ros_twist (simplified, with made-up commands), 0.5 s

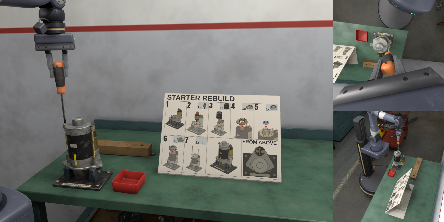R 396 -8 372, 0 0 -100, -58 82 0, 31. Camera -300 -674 495, 88 38 -27, 39 -92 -2

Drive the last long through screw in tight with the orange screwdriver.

twist: {linear: {x: 0.008, y: -0.001, z: 0.000}, angular: {x: 0.00, y: 0.00, z: 2.22}}
gripper: {position: 0.023}
